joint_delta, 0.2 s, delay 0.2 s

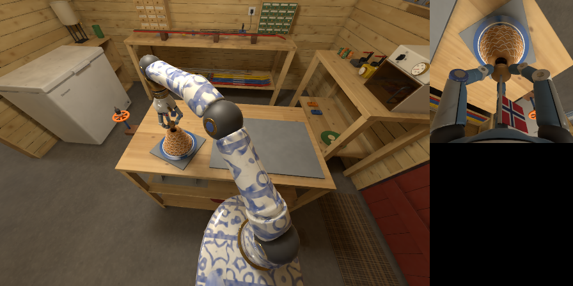R joints -35 45 21 50 -15 87 -50, 474 411 1051, 0 -1 -100, -20 98 -1, 32, tips 0 -24 146, 20 11 146, -21 12 146. Torso joints 512. Base. Head 6 53. Camera 14 158 1528, 60 6 -80, 10 -100 0

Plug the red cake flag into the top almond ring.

R508490501538501465503485t500515494i482491492m519488490 B500500500 E500500
